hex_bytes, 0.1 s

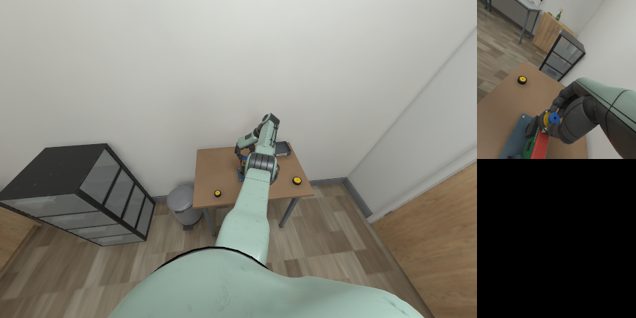R 40 691 646, 2 100 -1, -100 2 4, 21, tips 18 35 148, 31 76 150, 8 76 150, -14 52 67. Base. Head -26 48. Camera 863, 0 74 67, 100 0 0

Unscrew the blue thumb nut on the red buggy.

8007F88007FA7FF860CF580080080080380F80180080D801800800800800800800800800
